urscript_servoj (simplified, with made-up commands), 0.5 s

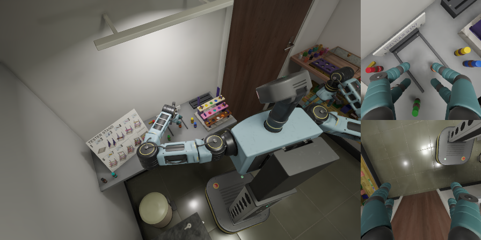R joints 107 133 -83 139 -83 112 97, 193 -452 215, 0 0 -100, 2 100 1, 112, tips 19 -66 131, 19 66 131, -19 66 131, -19 -66 131. L joints 90 84 -104 118 -105 56 -80, 469 332 89, 37 -12 -92, -47 -88 -7, 41, tips 18 29 131, 19 -29 131, -19 -29 131, -19 29 131. Torso joints 662. Base. Camera -241 421 1061, 58 -11 -81, -29 -95 -8
right: servoj([1.8747, 2.3282, -1.4514, 2.4241, -1.4437, 1.9478, 1.6954])
right: rq_move(0)
right: set_thumb([0.019, -0.066, 0.131])
right: set_index([0.019, 0.066, 0.131])
right: set_middle([-0.019, 0.066, 0.131])
right: set_ring([-0.019, -0.066, 0.131])
left: servoj([1.5776, 1.4627, -1.8204, 2.0609, -1.8277, 0.9747, -1.4043])
left: rq_move(160)
left: set_thumb([0.018, 0.029, 0.131])
left: set_index([0.019, -0.029, 0.131])
left: set_middle([-0.019, -0.029, 0.131])
left: set_ring([-0.019, 0.029, 0.131])
set_torso([0.662])
set_base([0.000, 0.000, 0.0000])

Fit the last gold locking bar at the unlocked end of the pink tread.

left: servoj([1.4611, 1.4283, -1.8018, 1.7930, -2.2733, 0.7091, -0.6296])
set_base([0.000, 0.000, -0.0002])
